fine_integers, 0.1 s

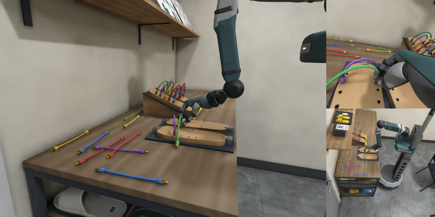R 525 114 56, 32 42 -85, 93 -32 20, 4, tips 16 38 124, 24 56 125, 7 58 126. Base. Camera 219 822 307, 48 -84 -25, -87 -50 1
52496,11414,5646,-23054,-17387,-7971,370,1556,3835,12409,2371,5625,12529,670,5784,12559,0,0,0

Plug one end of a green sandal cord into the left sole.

52591,11439,5932,-23037,-17424,-7901,0,1716,5411,11817,2210,4937,12291,602,4896,12170,-4,0,2
